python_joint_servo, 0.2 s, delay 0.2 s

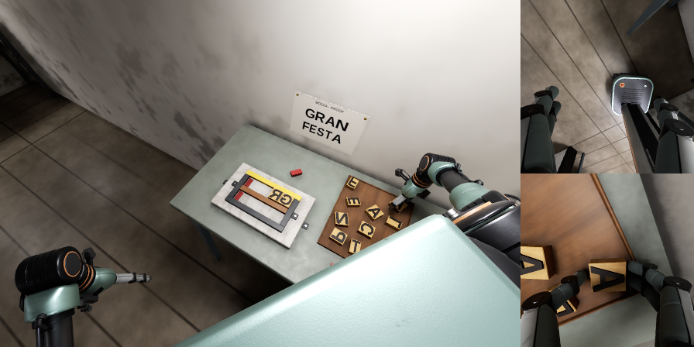R joints -1 53 43 64 -63 40, 286 -696 890, 0 0 -100, 15 -99 0, 57, tips 0 -38 146, 12 37 147, -12 37 147. L joints -8 12 118 13 -109 96, 362 279 1002, 0 0 -100, 0 -100 0, 126, tips 0 75 145, 12 -74 147, -12 -74 147. Torso joints 924. Base. Camera 118 -31 1676, 53 -24 -81, -41 -91 0
right.servo_j([-0.022, 0.927, 0.748, 1.116, -1.102, 0.697])
right.gripper.move(0.057)
right.move_thumb(0.000, -0.038, 0.146)
right.move_index(0.012, 0.037, 0.147)
right.move_middle(-0.012, 0.037, 0.147)
left.servo_j([-0.143, 0.215, 2.061, 0.224, -1.908, 1.676])
left.gripper.move(0.126)
left.move_thumb(0.000, 0.075, 0.145)
left.move_index(0.012, -0.074, 0.147)
left.move_middle(-0.012, -0.074, 0.147)
torso.move(0.924)
base.move(0.000, 0.000, 0.000)

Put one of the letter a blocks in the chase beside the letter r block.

right.servo_j([-0.023, 0.928, 0.749, 1.115, -1.102, 0.698])
right.gripper.move(0.047)
right.move_thumb(0.000, -0.033, 0.146)
right.move_index(0.012, 0.032, 0.147)
right.move_middle(-0.012, 0.032, 0.147)
